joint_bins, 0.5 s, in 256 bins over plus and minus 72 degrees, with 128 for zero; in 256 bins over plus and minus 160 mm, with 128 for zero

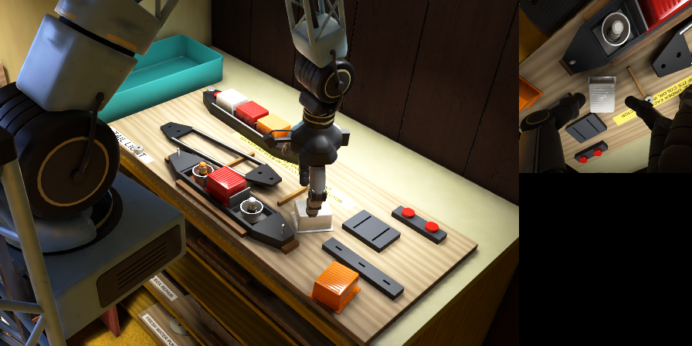R joints 6 36 -3 127 13 16 -67, 567 -66 99, 2 3 -100, 69 72 4, 69, tips 0 -47 176, 30 125 157, 0 45 178, -30 125 157. Torso joints 637. Base. Camera -222 -559 827, 63 50 -60, 64 -76 4

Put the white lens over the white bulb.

130 129 128 126 125 129 124 117 128 128 128 128 128 128 128 128 128 128 128 128 128 128 128 128
